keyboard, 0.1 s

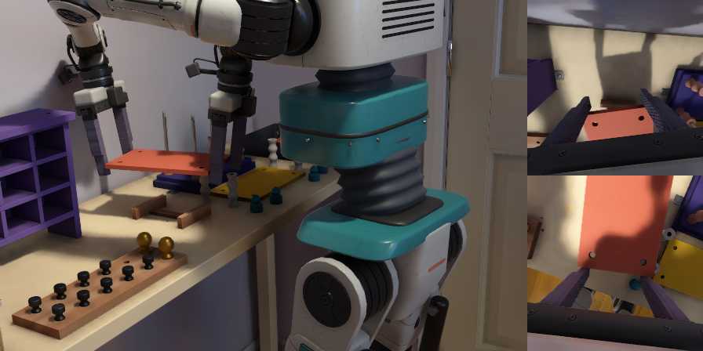R -91 404 1363, -14 99 5, 33 0 95, 94. L -327 403 1444, 14 99 -5, 33 0 95, 94. Base. Camera 510, -1 29 96, 100 4 0

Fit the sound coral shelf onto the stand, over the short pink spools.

R> d3 r12 w15 q4 x1 L> a1 r13 s1 q4 x1
